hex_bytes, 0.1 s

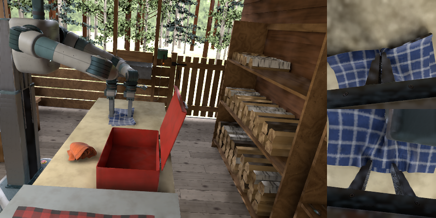R -281 572 1448, 2 100 1, 8 0 -100, 50. L -168 572 1448, -2 100 -1, 8 0 -100, 3. Base. Camera 1386, 3 33 94, 100 -9 0

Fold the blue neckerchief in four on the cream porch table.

7FA8017ED7FF7F78008C9800800800800800800F5E800800800
